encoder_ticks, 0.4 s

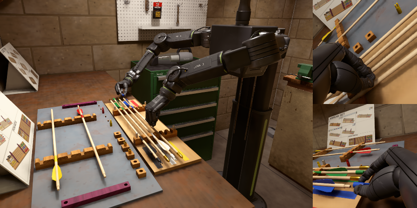R joints 81 60 -124 77 49 37 93, 577 -279 49, 16 86 -49, 97 -3 26, 0, tips 13 30 105, 13 48 106, 6 37 57, -8 35 51, -18 34 46. L joints 96 36 -117 99 50 -55 83, 584 135 59, 0 0 -100, -100 0 0, 0, tips 12 -35 105, 20 -42 105, 5 -42 105, -8 -35 51, -18 -34 46. Torso joints 781. Base. Camera 917 848 445, -41 -84 -36, -90 43 1
2965,2733,632,2924,2603,2474,3102,0,13,30,105,13,48,106,6,37,57,-8,35,51,-18,34,46,3141,2456,714,3179,2618,1428,2996,0,12,-35,105,20,-42,105,5,-42,105,-8,-35,51,-18,-34,46,781,0,0,2048

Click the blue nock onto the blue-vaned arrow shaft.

2965,2731,632,2923,2603,2474,3103,0,14,36,103,14,41,104,5,37,58,-8,34,51,-18,34,46,3114,2449,712,3160,2595,1441,3006,0,13,-39,103,19,-40,104,5,-39,104,-8,-35,50,-17,-33,47,780,0,0,2048
